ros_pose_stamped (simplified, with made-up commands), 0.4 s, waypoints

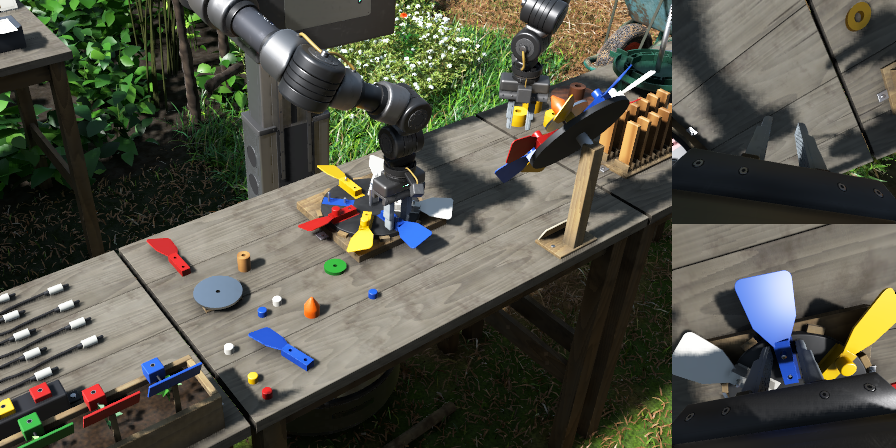R 434 9 46, 0 0 -100, 11 -99 0, 33. L 351 400 145, 0 0 -100, 62 78 0, 33. Base. Camera 1664 -814 1119, -71 38 -59, 48 88 0
right_pose: {position: {x: 0.4335, y: 0.0092, z: 0.0458}, orientation: {x: -0.998, y: -0.057, z: 0.000, w: 0.001}}
right_gripper: {position: 0.0334}
left_pose: {position: {x: 0.3505, y: 0.4001, z: 0.1452}, orientation: {x: -0.331, y: -0.944, z: 0.001, w: 0.000}}
left_gripper: {position: 0.0329}
base: {forward: 0.0000, left: 0.0000, turn_left: 0.000}

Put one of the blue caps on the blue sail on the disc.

right_pose: {position: {x: 0.4496, y: -0.0156, z: 0.1080}, orientation: {x: -0.998, y: -0.065, z: -0.007, w: 0.000}}
left_pose: {position: {x: 0.4015, y: 0.2856, z: 0.1300}, orientation: {x: -0.355, y: -0.933, z: 0.019, w: -0.054}}
